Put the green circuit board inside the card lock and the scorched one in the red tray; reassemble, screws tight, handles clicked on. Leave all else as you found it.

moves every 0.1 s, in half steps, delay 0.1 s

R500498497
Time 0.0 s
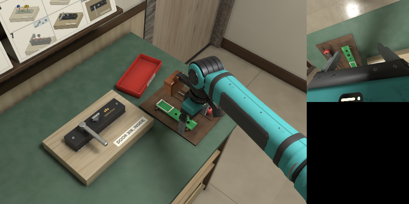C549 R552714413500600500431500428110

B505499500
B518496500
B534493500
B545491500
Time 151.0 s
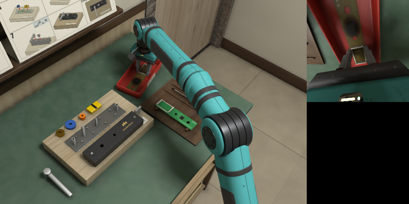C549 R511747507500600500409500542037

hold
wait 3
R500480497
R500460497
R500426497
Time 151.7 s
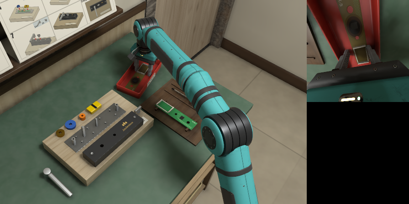C549 R511747507500600500409500542052

R502404497500498500506
R509402484500492500500
R518418468500482500500
R533448440500464500500
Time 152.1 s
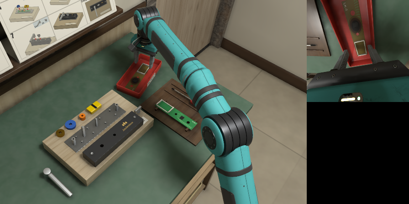C549 R511733507500600500409500541058

R545478417500450500500
R555498399500438500500
R560508393500434500500
R562514389500432500500
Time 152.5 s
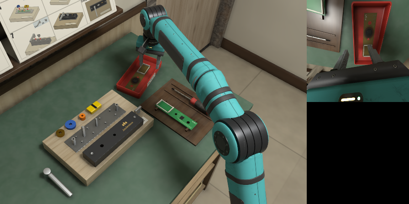C549 R518728495500600500401500516058

R562516389500432500500
R563516388500430500500
R563514388500430500500
R563514388500432500500
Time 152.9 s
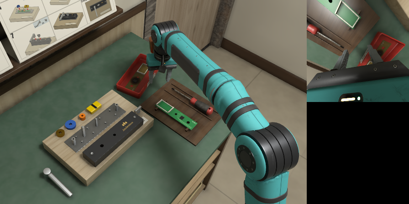C549 R528731476500600500403500475058

R562514389500432500500
R559514394500436500500
R553514405500440500500
R540514428500456500500
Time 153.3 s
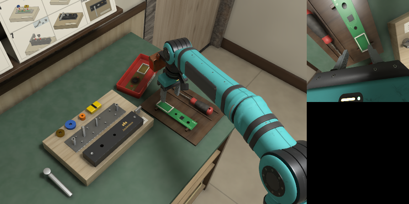C549 R538734457500600500421500439058

R527514453500472500500
R513510475498486499500
hold
R501500496
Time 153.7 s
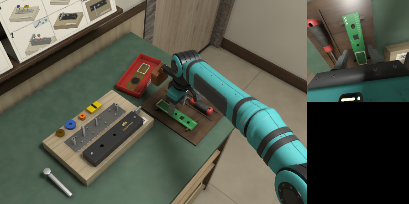C549 R544737447500600500436500423058

hold
hold
R501516496
R501534496
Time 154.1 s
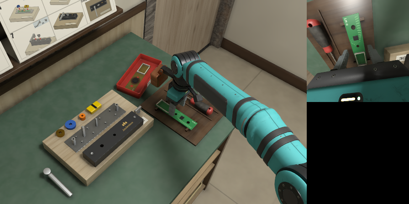C549 R544737447500600500436500423058

R500544497
R500538497
R501522498
hold
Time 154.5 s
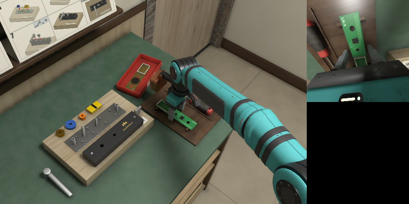C549 R544744447500600500436500423058

hold
R500498497
R500498497502500501492
hold
hold
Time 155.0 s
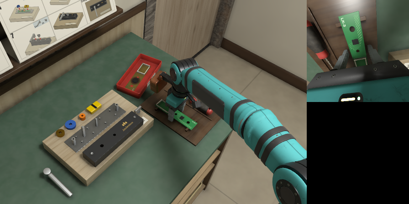C549 R544745447500600500436500423055

R500496497500500500492
hold
R500496497500500500492
hold
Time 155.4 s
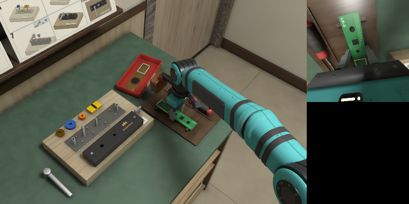C549 R544745447500600500436500423044

hold
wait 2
R500480497
R497460498500502500500
R481436492500512500500
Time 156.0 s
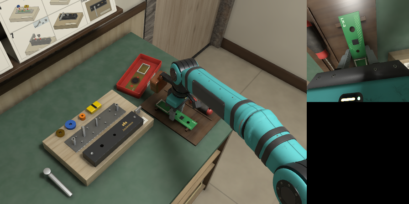C549 R544745447500600500436500423044

R462426485500524500500
R430432474500542500500
R406448467500558500500
R389460460500568500500
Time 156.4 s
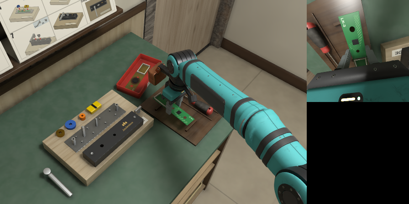C549 R538734445500600500427500431044

R381466457500572500500
R379468455500572500500
R379468455499572502500
R381468457499572502500
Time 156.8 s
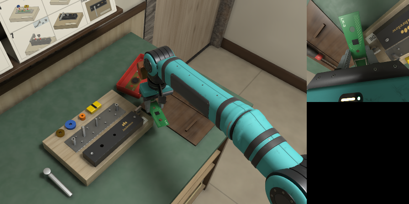C549 R518728439501600500406501467044

R381468457499574502500
R381470457500574500500
R381470457500574500500
R381468457500572500500
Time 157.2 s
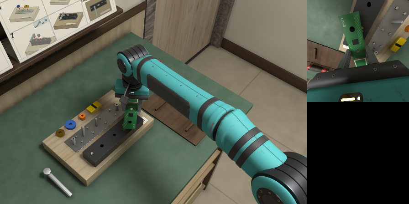C549 R498723432500600500401500510044

R383470458499572502500
R396480463499564502500
R414494468499554502500
R442512478500536500500
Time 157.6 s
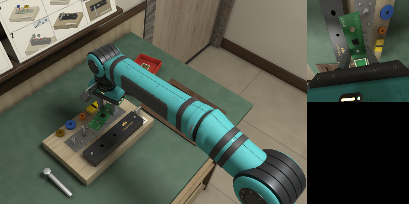C549 R478718425500600500414500550044

R468524487500520500500
R487524493
hold
hold
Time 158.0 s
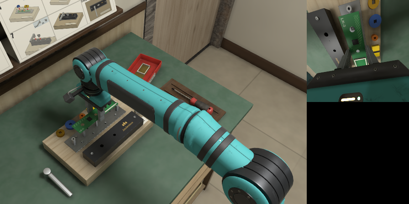C549 R470721423501600500423501564044

hold
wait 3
R503498502
hold
hold
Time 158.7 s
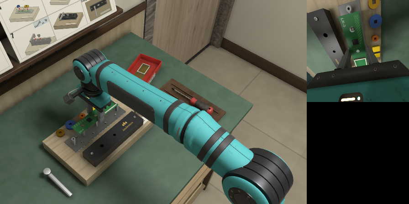C549 R470722423500600500423501564044

R501496498
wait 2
R501498498
R502500497
R502502497
R501504498
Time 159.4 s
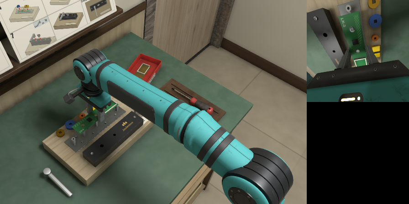C549 R470722423500600500423501564044

R501508498
R501512498
hold
hold
